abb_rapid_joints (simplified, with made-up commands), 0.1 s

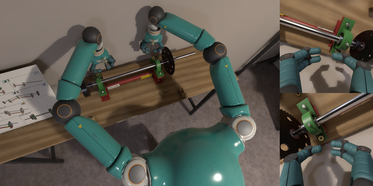R joints 139 40 -83 53 -72 101 159, 624 -66 149, 0 2 -100, 40 91 1, 19, tips 0 -19 130, 12 18 131, -12 17 130. L joints 137 63 -85 73 -71 101 144, 598 215 154, 0 -1 -100, -25 97 -1, 25, tips 0 22 129, 12 -21 131, -12 -21 130. Torso joints 334. Base. Camera 111 209 841, 39 -16 -91, -36 -93 1
T_ROB_R: MoveAbsJ [138.6,39.6,-82.9,53.2,-72.0,101.0,159.0], v10, fine, tool0;
T_ROB_R: g_MoveTo 18.9;
T_ROB_R: Set_thumb [0.0,-18.6,129.7];
T_ROB_R: Set_index [11.5,17.9,130.7];
T_ROB_R: Set_middle [-11.5,17.0,130.4];
T_ROB_L: MoveAbsJ [137.4,63.5,-84.9,72.7,-70.9,100.9,144.5], v10, fine, tool0;
T_ROB_L: g_MoveTo 25.2;
T_ROB_L: Set_thumb [0.0,21.7,129.4];
T_ROB_L: Set_index [11.5,-20.6,130.5];
T_ROB_L: Set_middle [-11.5,-20.6,130.4];
Set_torso [333.7];
Set_base [0.0,0.0,0.0];

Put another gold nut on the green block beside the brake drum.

T_ROB_R: MoveAbsJ [138.6,39.5,-83.0,53.1,-72.0,101.0,158.9], v10, fine, tool0;
T_ROB_R: g_MoveTo 18.6;
T_ROB_R: Set_thumb [0.0,-18.5,129.8];
T_ROB_R: Set_index [11.5,18.1,130.8];
T_ROB_R: Set_middle [-11.5,16.8,130.1];
T_ROB_L: MoveAbsJ [137.6,62.7,-83.7,81.1,-69.5,99.1,141.8], v400, fine, tool0;
T_ROB_L: g_MoveTo 26.1;
T_ROB_L: Set_thumb [0.0,22.2,129.4];
T_ROB_L: Set_index [11.5,-21.3,130.4];
T_ROB_L: Set_middle [-11.5,-21.3,130.3];
Set_base [0.0,-0.2,0.0];
